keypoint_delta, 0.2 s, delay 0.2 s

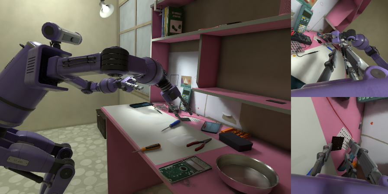R 216 288 929, 57 82 1, 82 -57 3, 50. L -33 173 1137, 60 -5 -80, -42 -87 -27, 17. Camera 328, 0 21 98, 100 -2 0

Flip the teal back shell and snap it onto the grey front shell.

R508503497501500500501500500 L500500500
